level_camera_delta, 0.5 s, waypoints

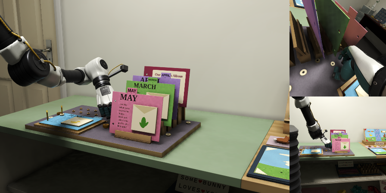R -106 358 1151, 23 97 5, 22 0 -98, 16, tips 17 25 106, 17 69 108, 6 43 74, -10 40 66, -21 39 60. Base. Camera 400, 0 23 97, 100 1 0

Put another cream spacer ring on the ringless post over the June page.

R514528501500500499501t500500500i500500500m500500500r500500500l500500500 B500500500
